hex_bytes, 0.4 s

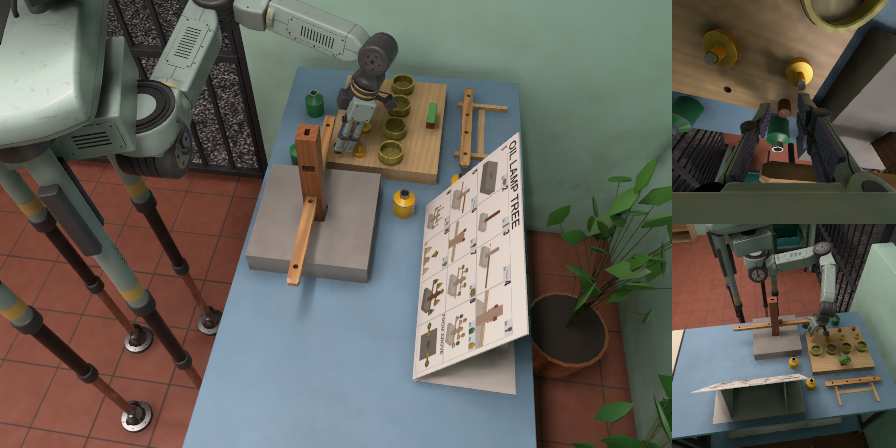R -14 952 925, -31 95 -4, 12 0 -99, 34. Base. Camera 1033, -3 82 58, 100 4 0

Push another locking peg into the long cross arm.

8068038B5800800800B76800800800
